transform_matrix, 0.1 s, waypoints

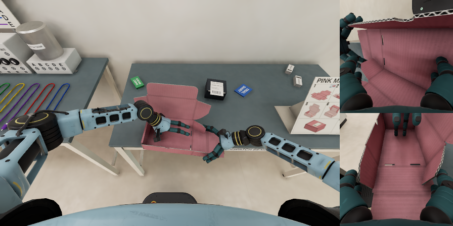R 380 -172 835, 10 81 -57, 99 -12 1, 112, tips 19 -83 120, 19 83 121, -19 83 121, -19 -84 120. L 418 -20 854, -7 -57 -82, 10 82 -57, 112, tips 19 84 120, 19 -82 121, -19 -83 121, -19 83 120. Base. Head 0 55. Camera 118 -3 1463, 58 0 -82, 0 -100 0
right matrix: 0.062 0.993 0.104 0.380 0.569 -0.121 0.813 -0.172 0.820 0.009 -0.573 0.835; gripper: 0.112; thumb: 0.019 -0.083 0.120; index: 0.019 0.083 0.121; middle: -0.019 0.083 0.121; ring: -0.019 -0.084 0.120
left matrix: -0.993 0.095 -0.069 0.418 0.117 0.816 -0.567 -0.020 0.002 -0.571 -0.821 0.854; gripper: 0.112; thumb: 0.019 0.084 0.120; index: 0.019 -0.082 0.121; middle: -0.019 -0.083 0.121; ring: -0.019 0.083 0.120
base: 0.000 0.000 0.000
head: 0.001 0.960

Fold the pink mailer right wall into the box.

right matrix: 0.062 0.993 0.104 0.384 0.571 -0.121 0.812 -0.171 0.818 0.009 -0.575 0.831; thumb: 0.019 -0.083 0.121; index: 0.019 0.083 0.120
left matrix: -0.992 0.071 -0.103 0.415 0.121 0.768 -0.629 -0.022 0.035 -0.636 -0.771 0.841; gripper: 0.111; thumb: 0.017 0.086 0.118; index: 0.019 -0.083 0.120; middle: -0.019 -0.084 0.121; ring: -0.019 0.090 0.116
head: 0.003 0.959
